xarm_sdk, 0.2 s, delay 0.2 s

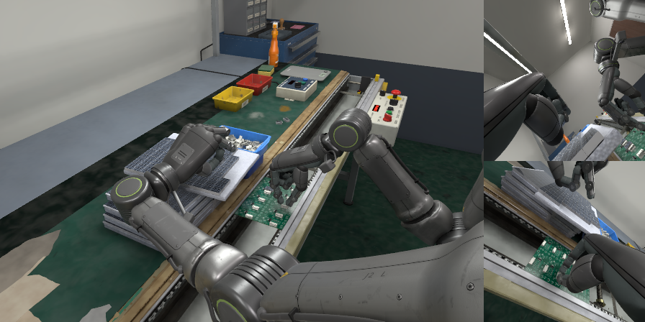R 476 -247 14, 4 0 -100, 100 -3 4, 0, tips 18 45 148, 19 67 149, 8 52 88, -12 48 78, -26 47 71. L 600 -192 152, -11 -92 -37, 29 33 -90, 0, tips 25 -53 95, 20 -57 148, 7 -52 89, -12 -48 79, -26 -46 72. Camera 257 424 543, 39 -76 -52, -89 -46 1
right.set_servo_cartesian([475.6, -247.1, 14.1, 177.9, 0.1, 88.2])
right.set_gripper_position(0)
right.move_thumb(17.6, 44.7, 147.7)
right.move_index(19.1, 66.7, 149.4)
right.move_middle(7.5, 51.8, 88.4)
right.move_ring(-11.6, 47.7, 78.4)
right.move_little(-25.6, 46.8, 70.9)
left.set_servo_cartesian([599.7, -192.3, 151.5, -112.7, 13.4, 167.7])
left.set_gripper_position(0)
left.move_thumb(25.2, -52.8, 95.4)
left.move_index(20.4, -57.0, 148.2)
left.move_middle(6.9, -52.2, 88.9)
left.move_ring(-11.9, -47.5, 78.8)
left.move_little(-26.4, -45.8, 71.5)

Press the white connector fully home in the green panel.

right.set_servo_cartesian([474.8, -248.2, 11.0, 176.2, 0.1, 88.2])
right.set_gripper_position(2)
right.move_thumb(17.5, 44.8, 147.7)
right.move_index(18.7, 66.4, 149.3)
right.move_middle(7.6, 51.9, 88.2)
right.move_ring(-11.7, 47.6, 78.3)
right.move_little(-25.4, 46.8, 71.0)
left.set_servo_cartesian([599.6, -192.1, 151.5, -112.6, 13.4, 167.7])
left.move_thumb(25.2, -52.9, 95.5)
left.move_index(20.3, -56.8, 148.6)
left.move_middle(6.9, -51.8, 89.2)
left.move_ring(-11.9, -47.5, 78.7)
left.move_little(-26.4, -45.8, 71.4)
